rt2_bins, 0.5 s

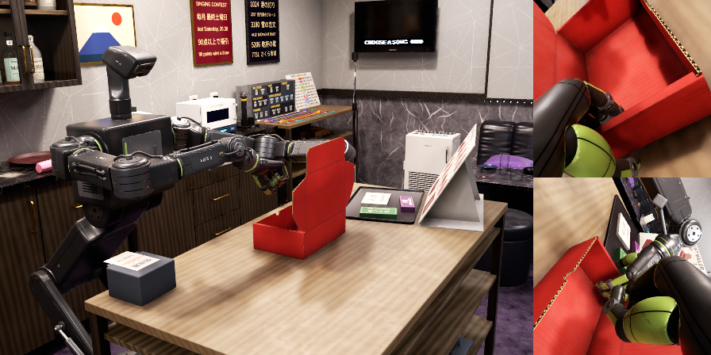R 498 126 145, 42 20 -89, -6 98 19, 0, tips 35 64 103, 21 42 63, 5 40 64, -10 38 59, -22 37 55. L 563 299 34, 1 0 -100, -4 100 0, 30, tips 15 -24 124, 21 -70 126, 4 -69 125, -12 -69 122, -28 -72 110. Base. Camera 1269 -1194 592, -51 83 -25, 85 52 -3

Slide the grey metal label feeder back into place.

0 101 40 127 120 150 125 255 128 128 128 128 128 128 128 128 128 128 128 128 128 128 128 126 128 142 128 128 128 175 128 128 128 128 128 128 128 128 128 128 128 128 128 128 128 128 128 128
